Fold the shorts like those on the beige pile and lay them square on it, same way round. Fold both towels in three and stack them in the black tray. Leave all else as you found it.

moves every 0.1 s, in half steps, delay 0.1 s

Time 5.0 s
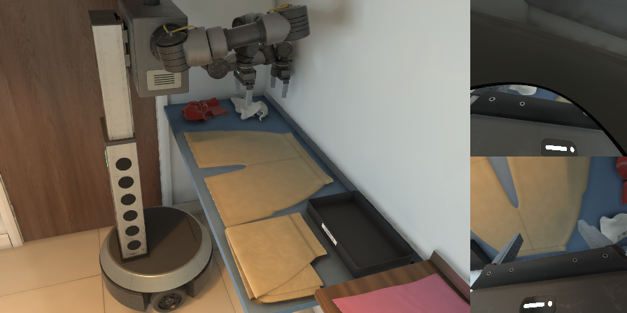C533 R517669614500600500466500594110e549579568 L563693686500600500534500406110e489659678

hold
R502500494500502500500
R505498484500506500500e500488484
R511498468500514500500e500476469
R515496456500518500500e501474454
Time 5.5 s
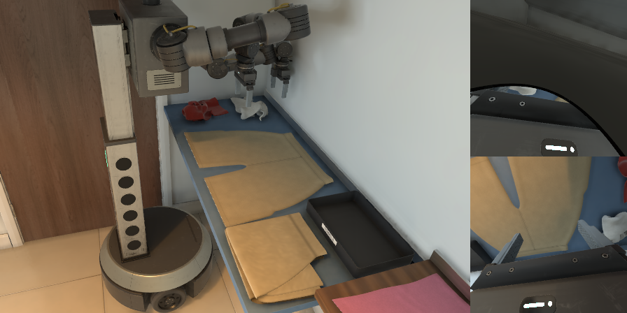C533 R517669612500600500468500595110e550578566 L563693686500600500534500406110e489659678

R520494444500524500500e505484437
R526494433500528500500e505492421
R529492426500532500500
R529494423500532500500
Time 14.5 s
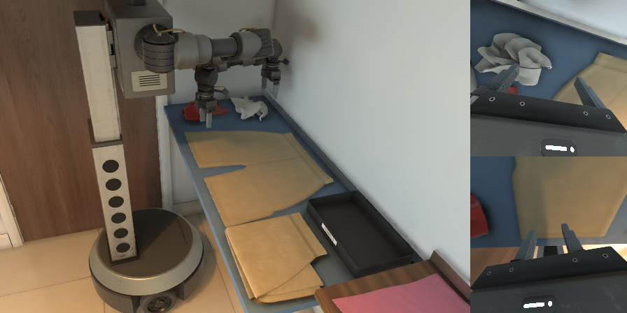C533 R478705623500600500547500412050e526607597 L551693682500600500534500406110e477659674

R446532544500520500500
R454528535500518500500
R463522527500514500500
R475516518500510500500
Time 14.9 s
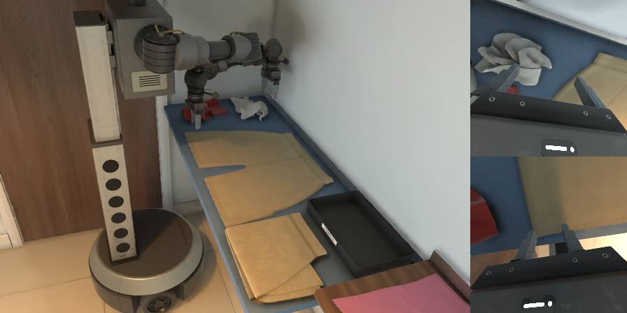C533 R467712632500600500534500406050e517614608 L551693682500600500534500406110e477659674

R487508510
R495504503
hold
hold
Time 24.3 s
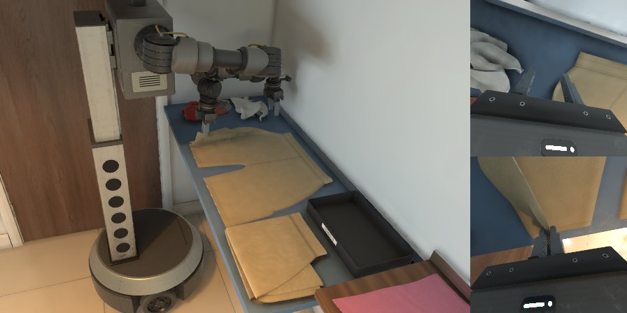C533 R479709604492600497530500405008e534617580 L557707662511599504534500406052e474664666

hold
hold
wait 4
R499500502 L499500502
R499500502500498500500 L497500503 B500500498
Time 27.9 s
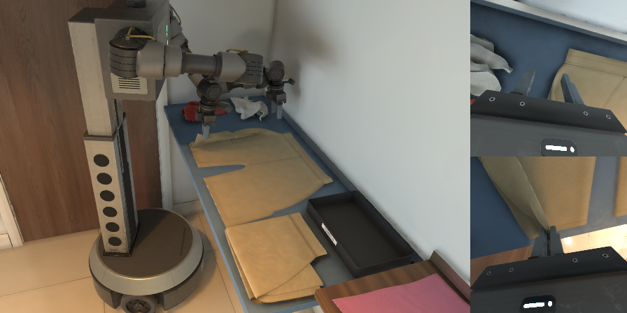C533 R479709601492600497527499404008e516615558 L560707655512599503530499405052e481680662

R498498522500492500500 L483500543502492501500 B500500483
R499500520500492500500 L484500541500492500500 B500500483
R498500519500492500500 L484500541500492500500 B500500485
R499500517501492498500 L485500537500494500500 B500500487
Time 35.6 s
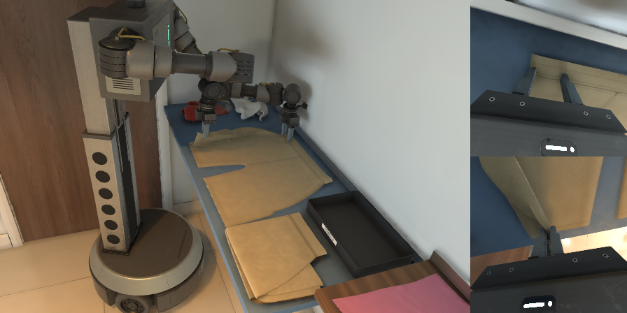C533 R479709604492600497530499405008e509614557 L571727637500600500531500405049e495673651

hold
L500506497500500500490
L501506496
L501506496500500500495
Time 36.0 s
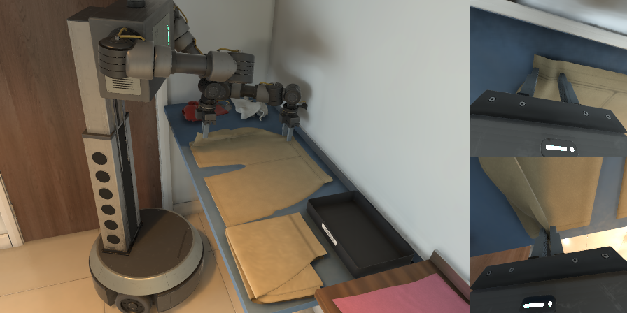C533 R479709604492600497530499405008e509614557 L571727637501600500531500405039e495673651

L502506494
L501506496499500502495
L502506494
L501506496502500501494
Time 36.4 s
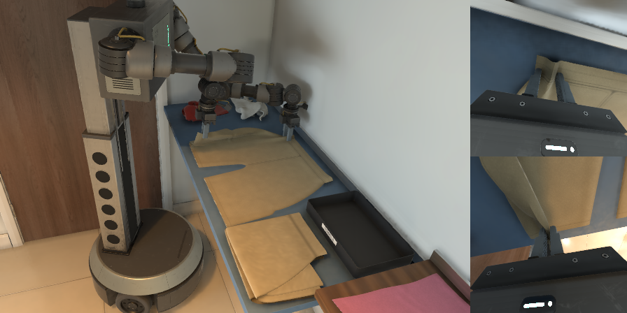C533 R479709604492600497530499405008e509614557 L572727636500600499531499405030e495673650

L502506494
L501506496500500500495
L501506496
L501506496500500500495
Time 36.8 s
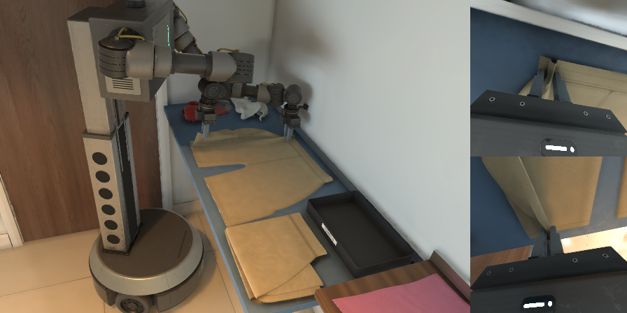C533 R479709604492600497530499405008e509614557 L572727635500600500531500405019e496672650

L502506494
L501506496500500500495
L501506496
L501508496500500500497
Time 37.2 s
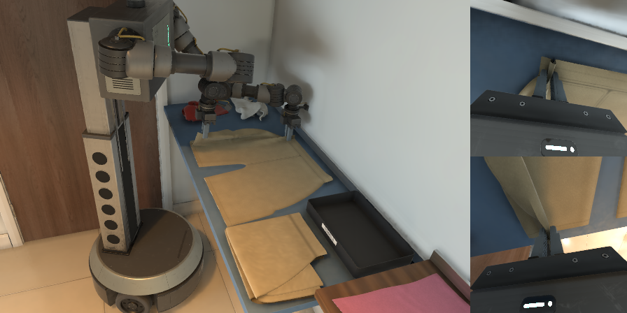C533 R479709604492600497530499405008e509614557 L573726634501600500531499405009e496672649

L502506494
L502506494
L502506494
L502506494
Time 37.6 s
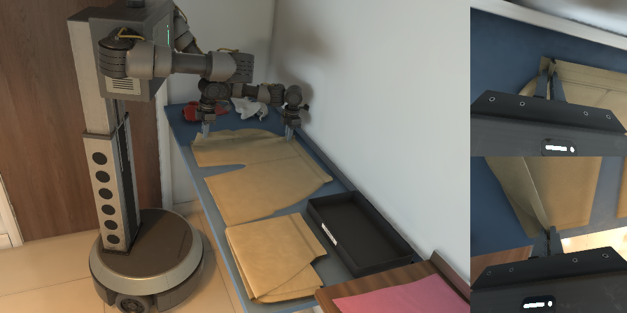C533 R479709604492600497530499405008e509614557 L573726633501600500531500405007e496671649

hold
hold
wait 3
R503496493 L500502497
R507494485 L500496497
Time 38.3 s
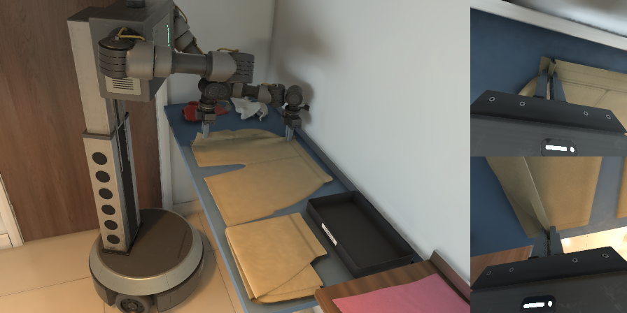C533 R479709604492600497530499405008e509614557 L573726633501600500531500405007e497671649

R510490475 L501488496501500498500
R511486468 L502478494503500497500
R514480460 L501472493502500494500
R517480454502498501500 L502468491502500494500
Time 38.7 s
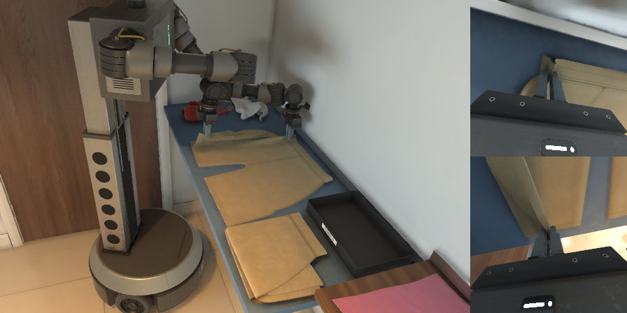C533 R481707598492600497530499405008e510613552 L573724632502600501531500405007e496672648

R518480450 L503468490
R518480450 L504468488503500497500
R518482450499500502500 L504470485502500494500
R518482450 L505472484503500493500
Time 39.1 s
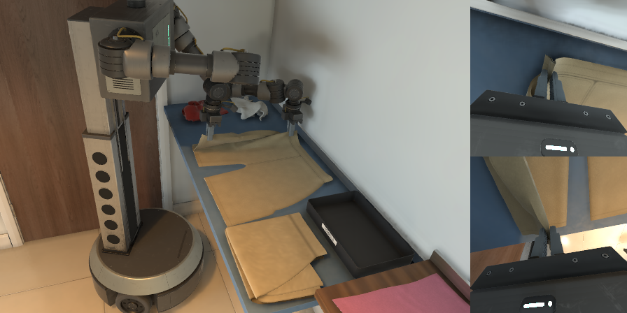C533 R485703589492600498531500405008e512609541 L574717630505600502531500405007e496672648

R518482450 L507474482502500491500
R516484449 L508474478502500491500
R517484447 L507474475502500494500
R517484447 L510474472502500494500
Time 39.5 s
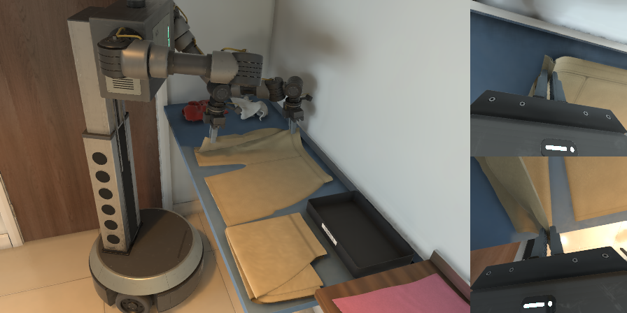C533 R488699579491600497531500405008e513605530 L575712626511599504531500405007e496671648

R517484447 L511474470503500493500
R514486447 L512476469502500491500
R514486447e493478442 L512476466502500491500
R514486447e489478447 L513478464501500493500
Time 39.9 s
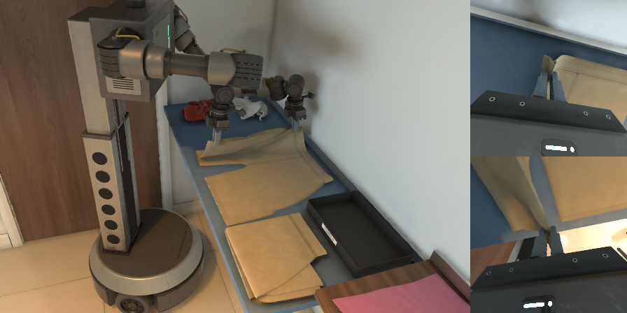C533 R492696568491600497531500405008e511601519 L577707620516599506531500405007e498669646

R513488452e489480450 L512482466502500494500
R513492459 L511486470502500494500
R508494471 L508490478
R506496479 L507492485500500497500
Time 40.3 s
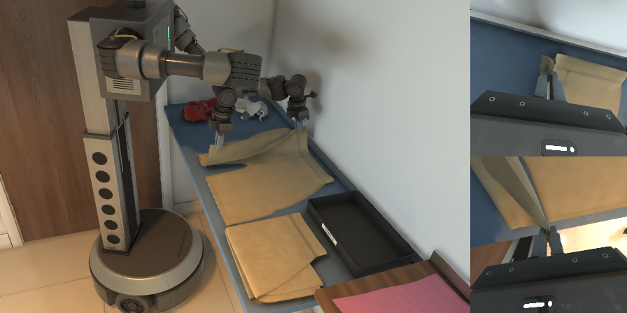C533 R494694559491600497531500405008e509598509 L580704613520598507531501405007e500667643

R503496490 L503496493
R501498496 L503498497
hold
L500498500
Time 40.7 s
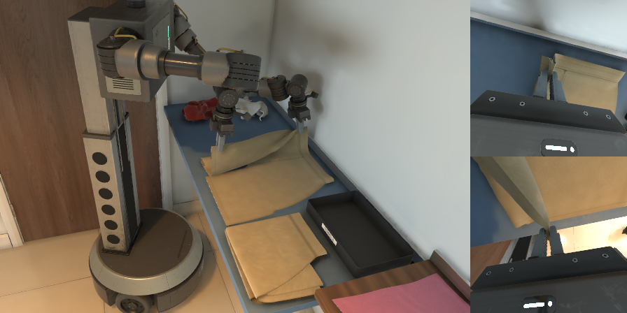C533 R495694557491600497531500405008e508597505 L580703612520598507531500405007e501665642

hold
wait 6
L500500503
R500500503 B500500498
L499500504 B500500496
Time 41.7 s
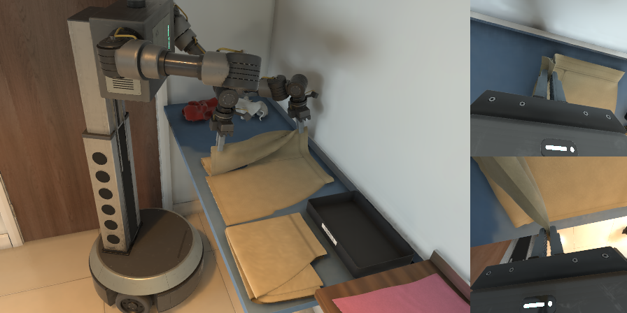C533 R495694557491600497531500405008e508597506 L580703612520598507531500405007e501665642

R500500503500498500500 L499498504 B500500494
R502500504 L498500509500498500500 B500500492
R503500505500498500500 L500500513 B500500491
R504500508500498500500 L499500517500496500500 B500500489
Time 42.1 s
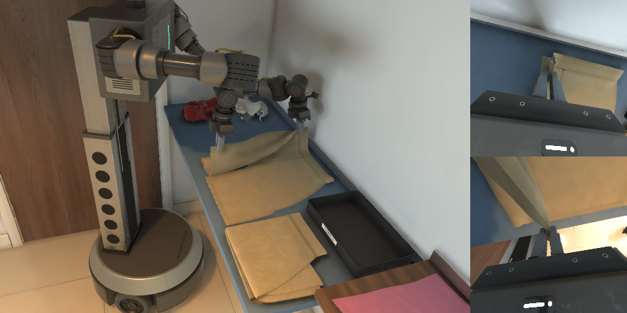C533 R494694556491600497530500405008e507597505 L580703610521598507530500405007e501666641

R504498511500496500500 L500498523501496498500 B500500488
R507498513500496500500 L497500526501496498500 B500500486
R509500515500494500500 L498500532500494500500 B500500485
R509500518500494500500 L498500534500494500500 B500500483
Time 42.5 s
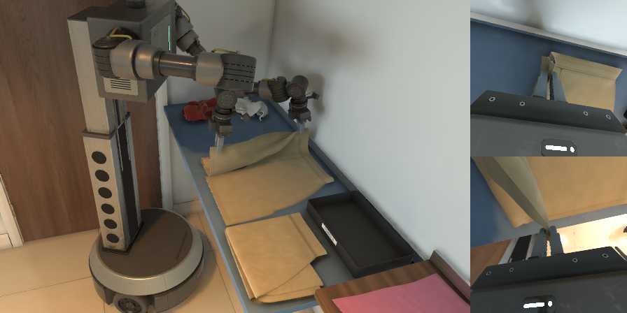C533 R494694555491600497529500404008e504597503 L581703608521597507529500404007e502667640

R508500519500494500500 L498498537500494500500 B500500482
R509500520500494500500 L497500542500494500500 B500500480
R511500522500492500500 L497500544500492500500 B500500479
R512500523501492498500 L496500549500492500500 B500500479
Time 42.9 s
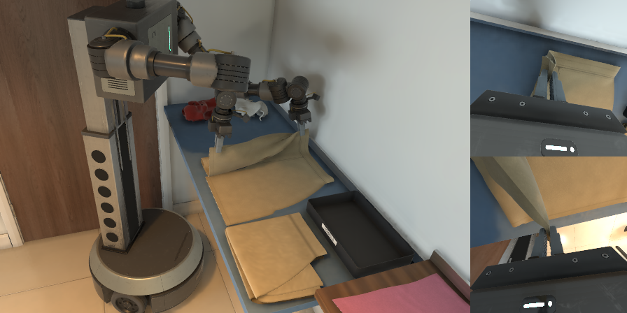C533 R493694554491600497528500404008e500597502 L581703606521598506528500404007e504669640

R513498526501492498500 L497500552500492500500 B500500478
R513498529500492500500 L497500554500492500500 B500500477
R514500527500490500500 L497500557502490501500 B500500476
R516500528500490500500 L496498559502490501500 B500500476
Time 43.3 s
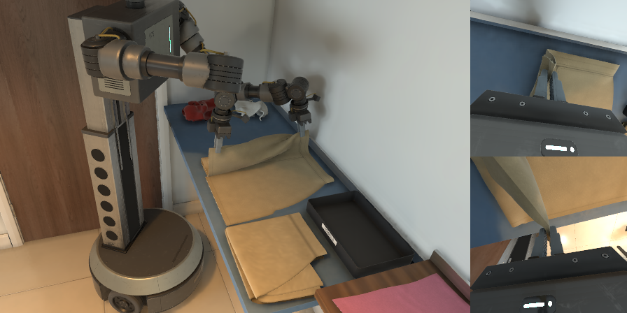C533 R493694553491600498527500404008e496597501 L581703605521598506527500404007e505672639

R514500530500490500500 L496500559500490500500 B500500476
R514500530500490500500 L496500562500490500500 B500500476
R516500531500490500500 L498500563500490500500 B500500475
R516500531500490500500 L498500563500490500500 B500500475
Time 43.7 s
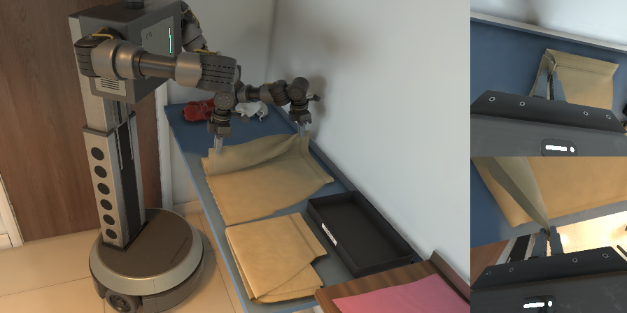C533 R493694553491600498527500404008e491597501 L581703604521598506527500404007e506675639

R516498531500490500500 L496500562500490500500 B500500476
R514498530500490500500 L495500563500488500500 B500500476
R514500530500490500500 L496498562501490498500 B500500477
R514500530500490500500 L496500562503490500500 B500500477
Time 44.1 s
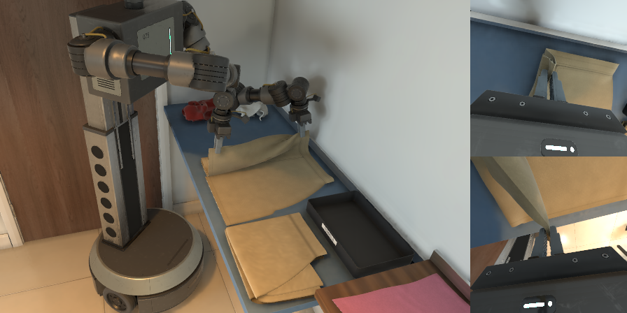C533 R493694553491600498527500404008e486597502 L581703604521598506527500404007e507677639

R516500531501490498500e511490534 L498500560502490501500 B500500478
R514500530501490498500e509494536 L499500558500490500500 B500500479
R514500527500490500500 L499500556500490500500 B500500480
R514498527500492500500 L497500554500490500500 B500500481
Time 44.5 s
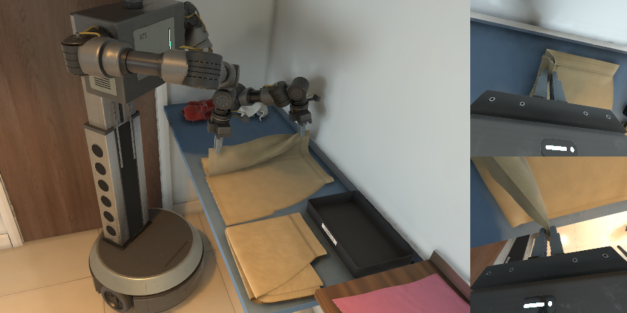C533 R493694553492600498527500404008e482596504 L581703604521598506527500404007e509679639

R515498525500492500500 L497498552500492500500 B500500482
R511500524500492500500 L496500549500492500500 B500500484
R510500523500492500500 L498500547500492500500 B500500486
R511498522500492500500 L497500544500492500500 B500500487
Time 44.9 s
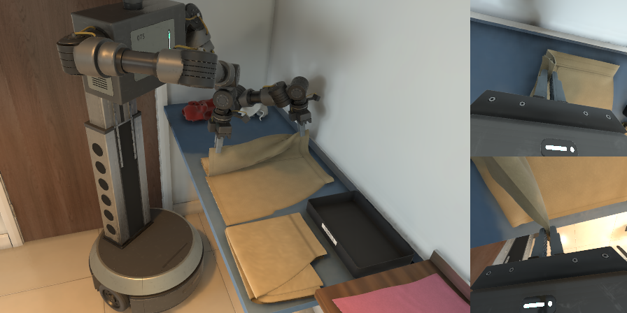C533 R493694554491600498528500404008e478597506 L581703605521598506528500404007e509681639

R510498519500494500500 L497498539500494500500 B500500488
R509500518500494500500 L498500534502494501500 B500500490
R507500513 L499500530 B500500492
R506500512500496500500 L500498526500496500500 B500500493
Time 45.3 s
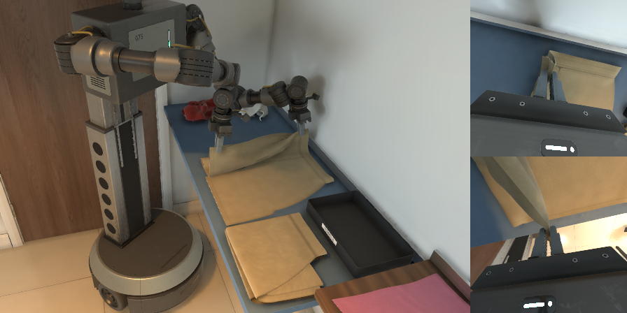C533 R494694555491600498529500404008e477596508 L580703607521598506529500404007e509682640

R504500511500496500500 L498498522500496500500 B500500495
R504500508 L498500519501496498500 B500500497
R504500508500498500500 L499500514
R503500505 L500500513500498500500
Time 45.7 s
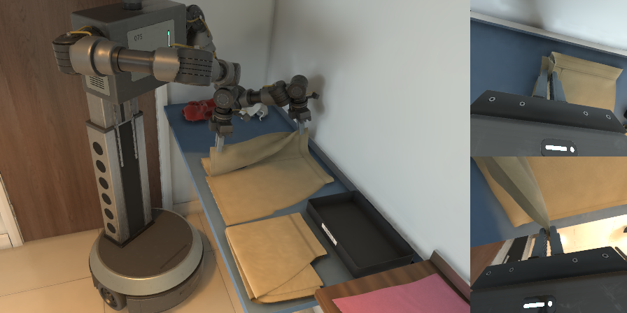C533 R494694556491600497529500404008e476597509 L580703609521598507530501405007e509683641

R502500504500498500500
R500498503 L501500506
hold
L499498502
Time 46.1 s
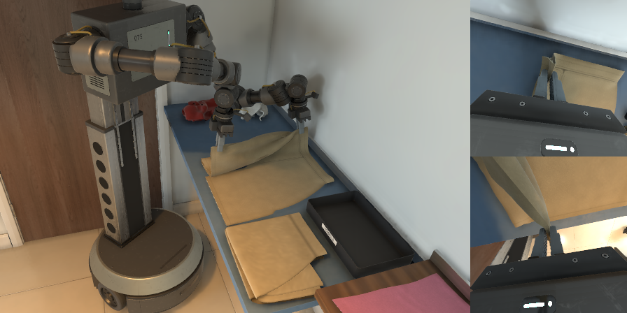C533 R495694556491600497530500405008e476597510 L580703611520598507531500405007e509683642

hold
hold
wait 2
R501500493 L501500496
R504500485 L503500490
